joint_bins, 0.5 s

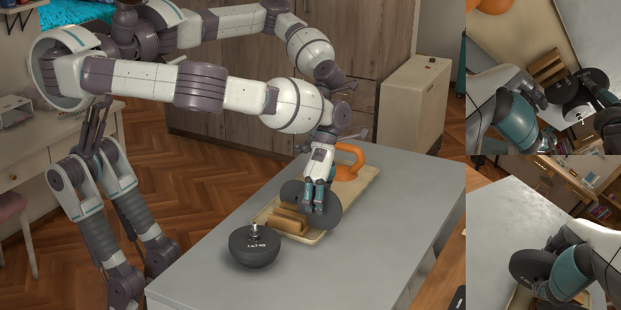R joints 120 6 -117 80 -91 101 -19, 734 27 92, 1 0 -100, 2 -100 0, 25, tips 21 35 153, 33 81 154, 9 81 154. L joints 106 72 -97 113 134 -50 107, 606 179 206, 1 -100 0, 0 0 100, 43, tips 22 -24 153, 30 -87 154, 6 -88 154. Torso joints 480. Base. Camera 1369 -1358 1004, -49 75 -45, 84 54 -3

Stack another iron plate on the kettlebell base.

128 128 128 128 128 128 128 36 128 131 128 128 125 128 128 125 128 128 128 128 128 128 128 128 87 128 129 129 128 122 129 128 125 129 128 128 128 128
